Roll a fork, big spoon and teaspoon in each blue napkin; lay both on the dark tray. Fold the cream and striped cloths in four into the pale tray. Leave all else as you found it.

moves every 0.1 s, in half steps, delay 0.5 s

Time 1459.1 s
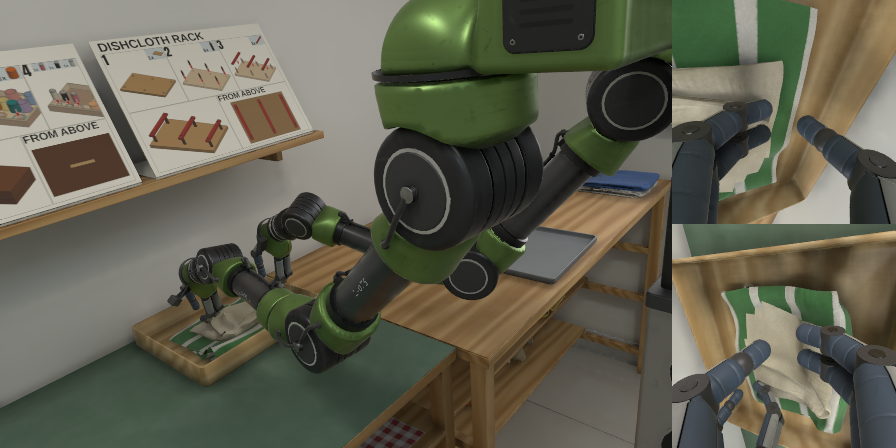C521 R440631525469591526569541440020t500480645i512518647m488518646e547608467 L400643517477588542425456550020t500519646i512482647m488482647e481604417

L502506499
L503506498
L503506498
L503506498
L502506499
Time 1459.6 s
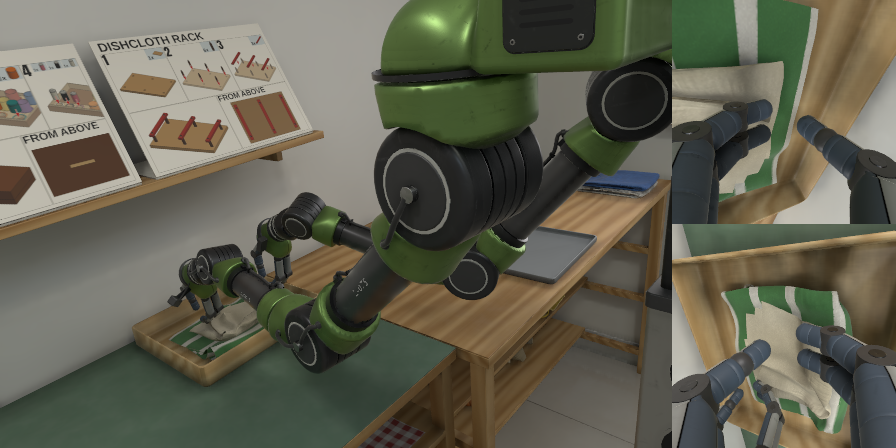C521 R440631525469591526569541440020t500480645i512518647m488518646e547608467 L400643517477588542425456550020t500519646i512482647m488482647e481604417

L502506499
L502506499
L502504499
L502506499
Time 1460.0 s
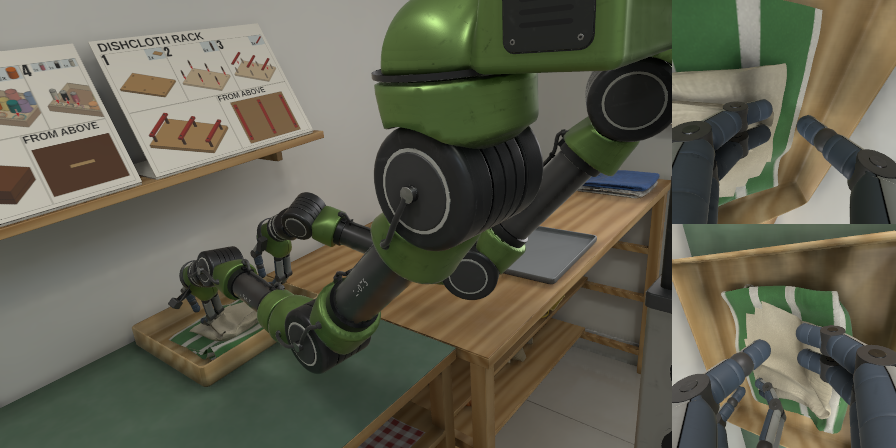C521 R440631525469591526569541440020t500480645i512518647m488518646e547608467 L400645517477588542425457550020t500519646i512482647m488482647e481604417

L502506499
L501506497
L503506496
L503504498
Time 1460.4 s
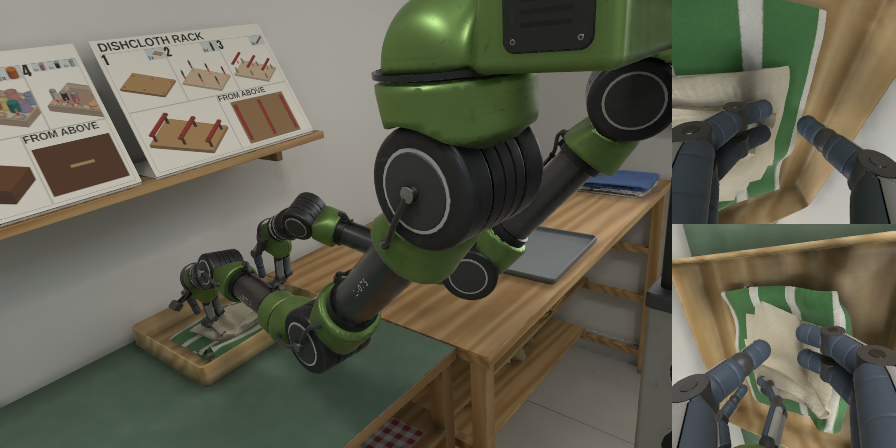C521 R440631525469591526569541440020t500480645i512518647m488518646e547608467 L400646517477588542425456550020t500519646i512482647m488482647e481604417

L503504498499500498500
L502502499
L502502499
hold
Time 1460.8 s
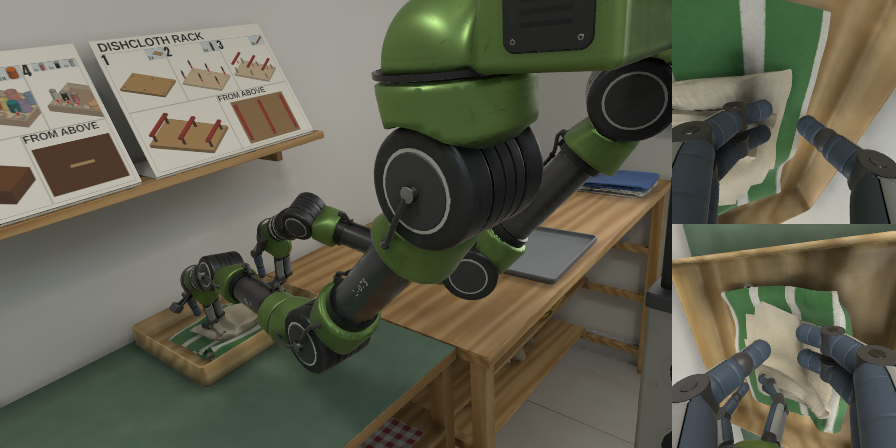C521 R440631525469591526569541440020t500480645i512518647m488518646e547608467 L400647517477588542425456551020t500519646i512482647m488482647e481604417

hold
Lm500499500
hold
Lm500499499
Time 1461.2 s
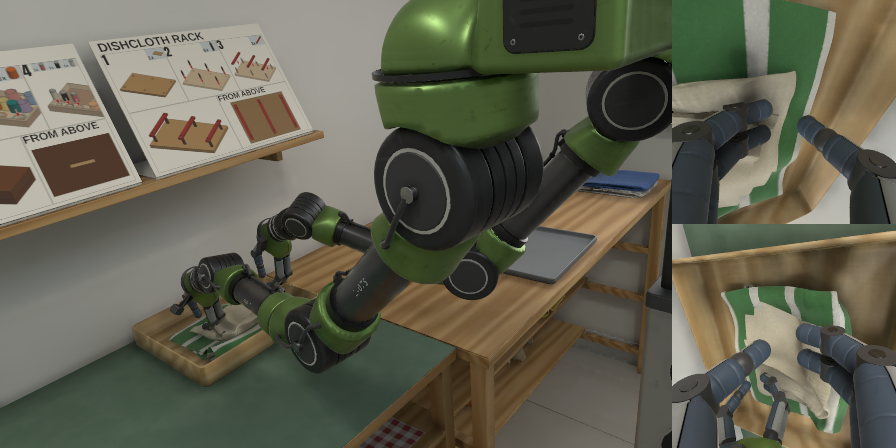C521 R440631525469591526569541440020t500480645i512518647m488518646e547608467 L400648516478588541425457551020t500519646i512482647m488482647e481604417

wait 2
L502498499m500500501
hold
L502500499
hold
L502502499
L502502499
L502502499499500503500
L502502499
hold
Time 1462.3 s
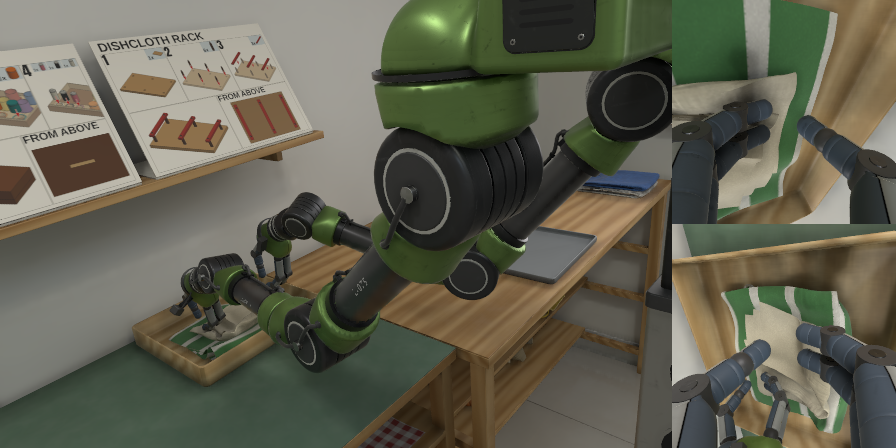C521 R440631525469591526569541440020t500480645i512518647m488518646e547608467 L400649516478588541425457551021t500519646i512482647m488482647e481604417

L502504499
L502504499
L502504499m500500499
L502498499i500498501
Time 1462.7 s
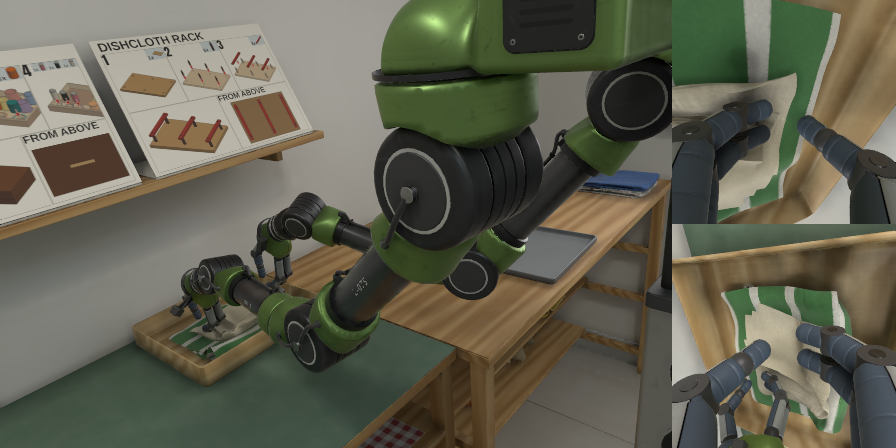C521 R440631525469591526569541440020t500480645i512518647m488518646e547608467 L400649517477588541425457551021t500519646i512482647m488482647e481604418

hold
hold
Li500497501m500500501
hold
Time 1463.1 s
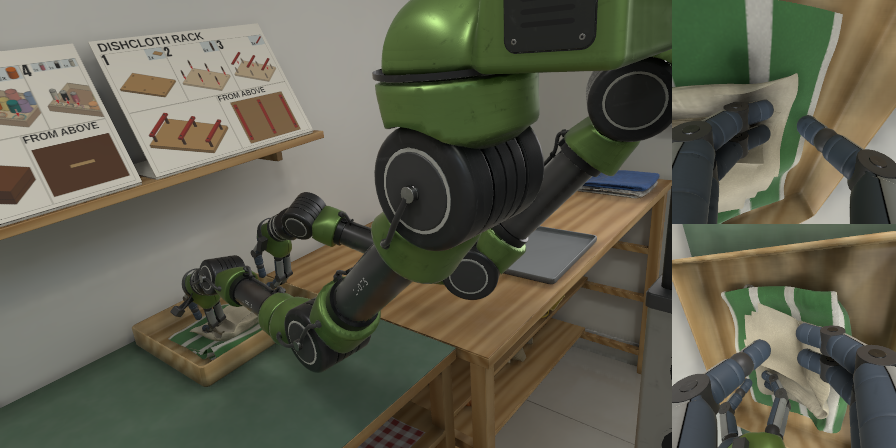C521 R440631525469591526569541440020t500480645i512518647m488518646e547608467 L400650517477588541426457551020t500519646i512483646m488482647e481604418

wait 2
L501498497i500497501
hold
L497498495
L496500493i500497501
L495500491
L495500491i500497501
L495498491
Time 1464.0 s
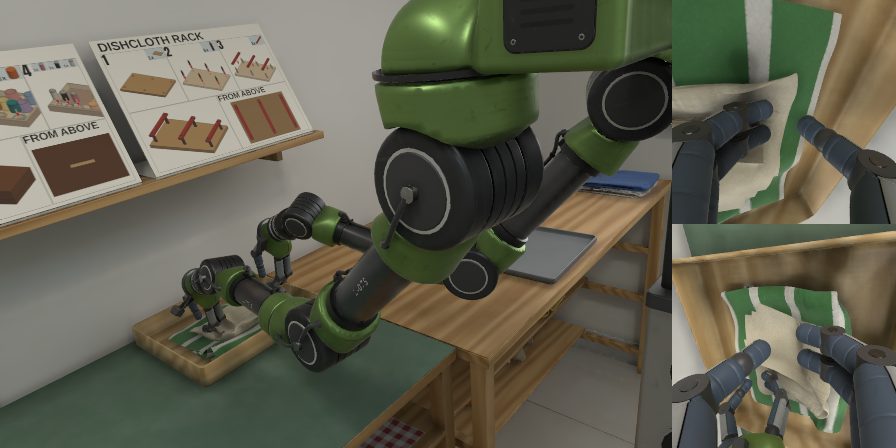C521 R440631525469591526569541440020t500480645i512518647m488518646e547608467 L400649517477588541426457551020t500519646i512483646m488482647e481604418

L495498491
L495498491
L496498493
L499498494
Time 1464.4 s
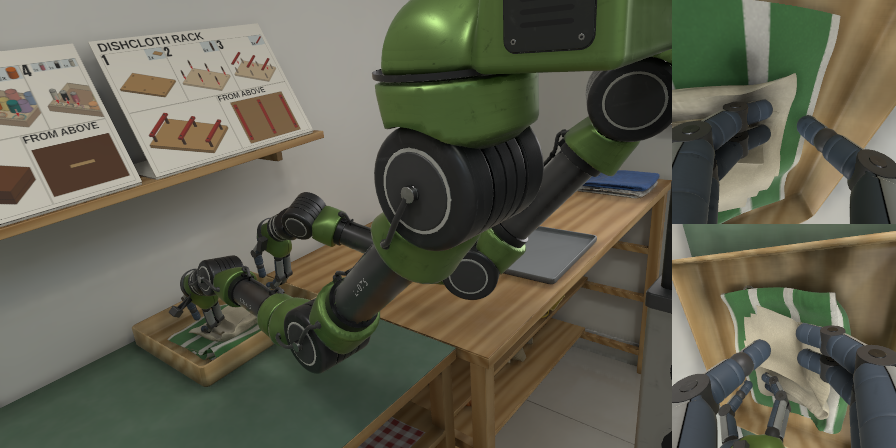C521 R440631525469591526569541440020t500480645i512518647m488518646e547608467 L399649516477588541426457551020t500519646i512482646m488482647e481604417

L500500496
L500500496
hold
hold
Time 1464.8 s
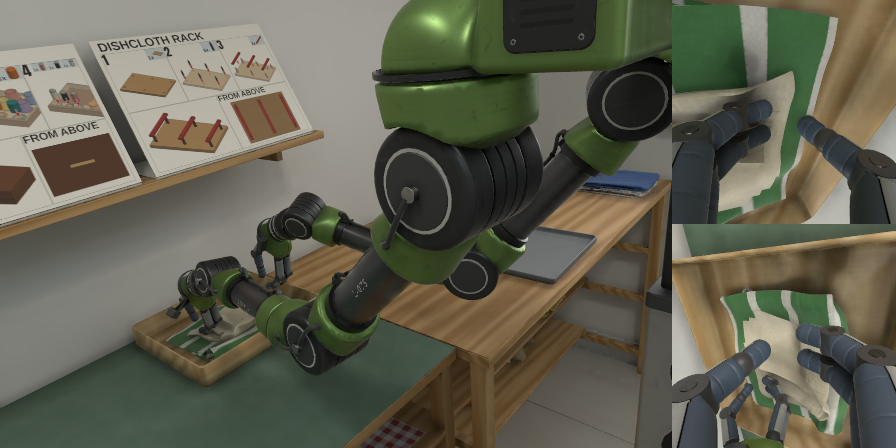C521 R440631525469591526569541440020t500480645i512518647m488518646e547608467 L398649515477588541426457551020t500519646i512482646m488482647e481604417

hold
L502498499i500497502
L501496497
hold
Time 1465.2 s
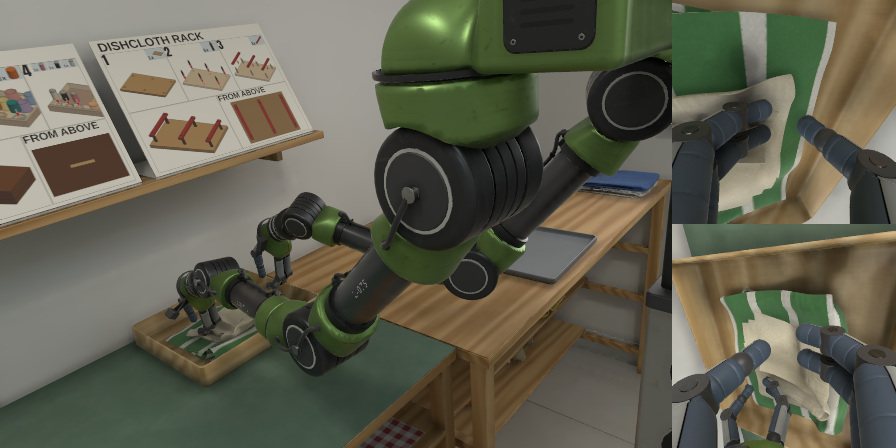C521 R440631525469591526569541440020t500480645i512518647m488518646e547608467 L398649514477588541426457551020t500519646i512482647m488482647e481604416

L498496497i500497501
L497496495i500497500
L496496493
L495498491
L494498490
L494498490
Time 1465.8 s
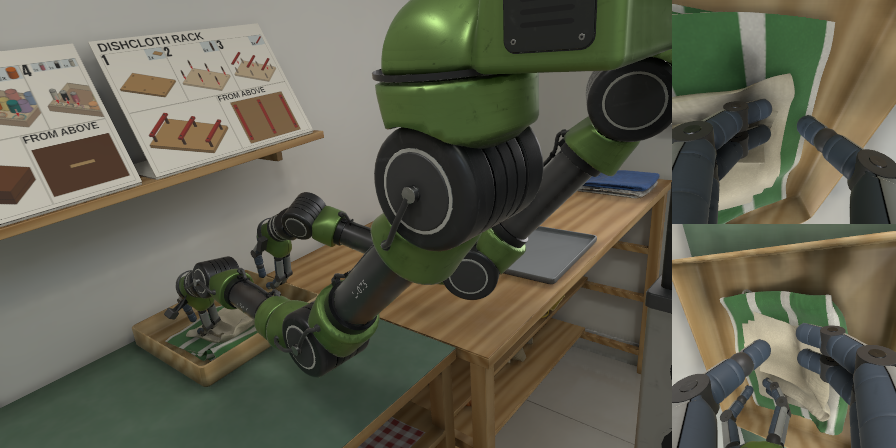C521 R440631525469591526569541440020t500480645i512518647m488518646e547608467 L398649514477588541425457551021t500519646i512482647m488482647e481605416

L494498490i500499500
L494498490
L495498491
Li500500499
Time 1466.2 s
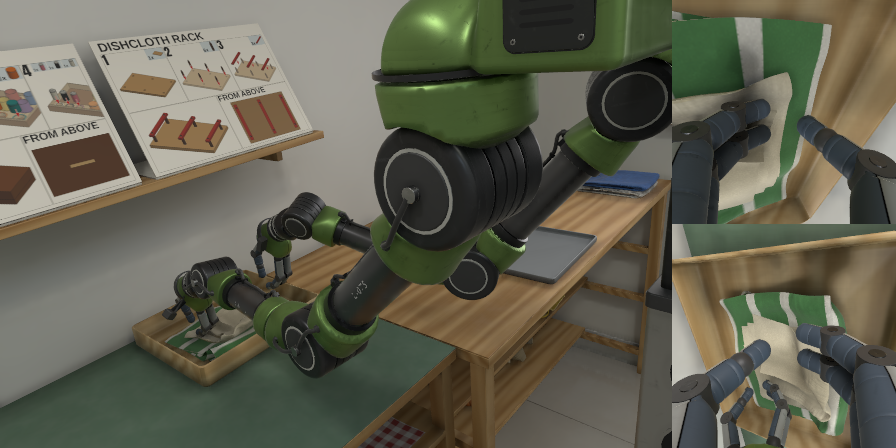C521 R440631525469591526569541440020t500480645i512518647m488518646e547608467 L397649513477588541426457551021t500519646i512480647m488482647e480605416

hold
Li500501500
hold
hold
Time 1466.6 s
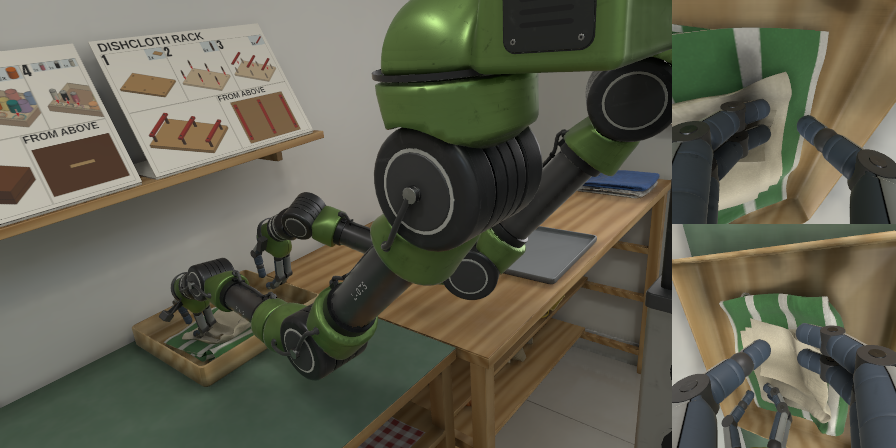C521 R440631525469591526569541440020t500480645i512518647m488518646e547608467 L396649511477588541426457551021t500519646i512480647m488482647e480605415

L502494499i500501500
L502490499
L502482499
L502478499
L504474500495498503500
L505472502491498505500
L512472505486498508500
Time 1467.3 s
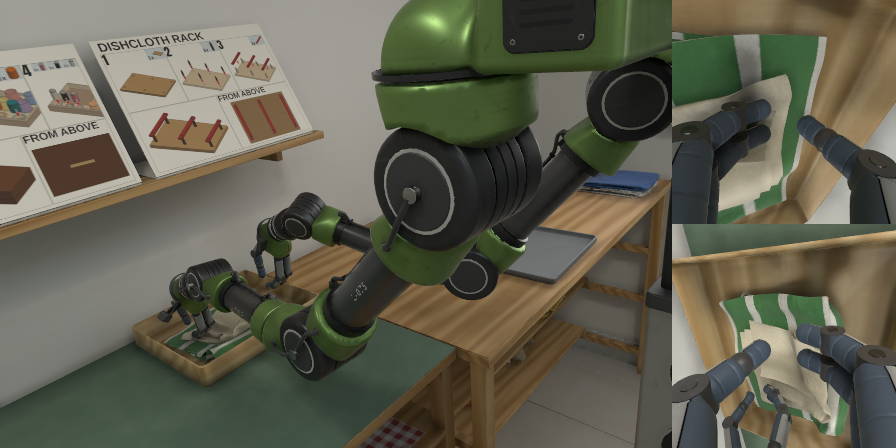C521 R440631525469591526569541440020t500480645i512518647m488518646e547608467 L395649511477588541426457551021t500519646i512481647m488482647e480605415

L515472506483498510500
L518474508483498510500
L521476509483498510500
L520482507486498508500
